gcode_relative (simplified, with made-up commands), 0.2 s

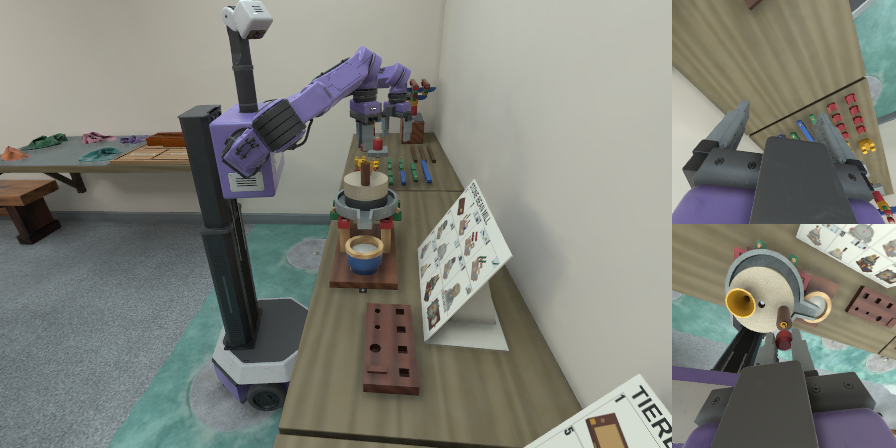R 427 -216 1148, 0 0 -100, 37 -93 0, 23. L 579 117 1082, 0 0 -100, -64 77 0, 94. Base. Camera 325 -1219 1434, 1 88 -47, 100 -3 -4

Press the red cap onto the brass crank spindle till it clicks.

T1 G91 G1 X0.1 Y0.0 Z-1.6 A0.0 B0.0 C0.0 S0.0
